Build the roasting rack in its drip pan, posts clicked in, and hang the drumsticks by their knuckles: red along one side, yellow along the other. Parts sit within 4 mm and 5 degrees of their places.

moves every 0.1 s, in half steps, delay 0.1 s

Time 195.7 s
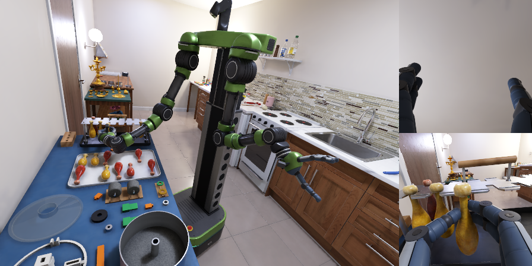C522 R367629526467501594594500533009t500486644i512510646m488515647e451591539 L614576375548492412504600493126t500575645i512426647m488426647e550602493

R485498547
R485500547
R487504543
R492506534
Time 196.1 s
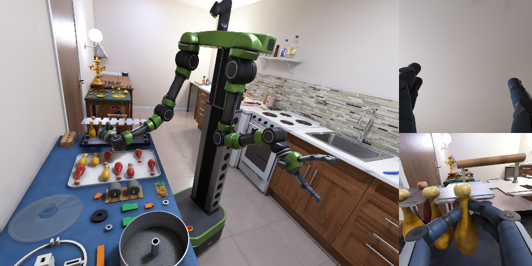C522 R364629533467501594594501533009t500486644i512510646m488515647e452593543 L614576375548492412504600493126t500575645i512426647m488426647e550602493

R495502522
hold
hold
hold
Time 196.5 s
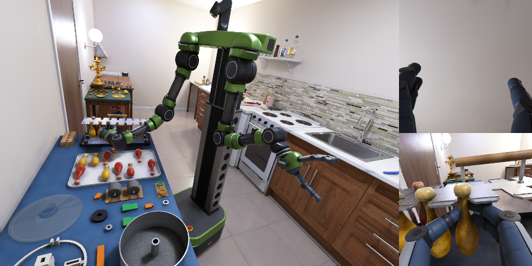C522 R363630536467501594594501533009t500486644i512510646m488515647e453594546 L614576375548492412504600493126t500575645i512426647m488426647e550602493

R502500502
Rt500516493i500487494m500484493
Rt500505498i500495498m500494498
Rt500499500i500501500m500501500
Rt500498500i500502500m500502500
Rt500498500i500503500m500503500
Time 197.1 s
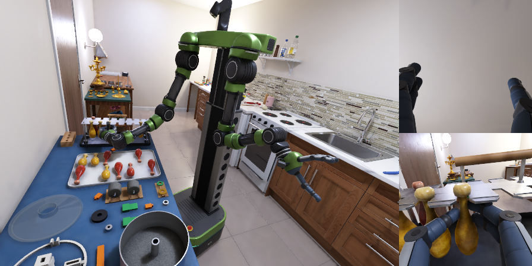C522 R363630536467501594594501533013t500484645i512511646m488516647e453594546 L614576375548492412504600493126t500575645i512426647m488426647e550602493

Rt500497500i500504500m500504500
Rt500492500i500510500m500507500
Rt500494500m500505499
hold
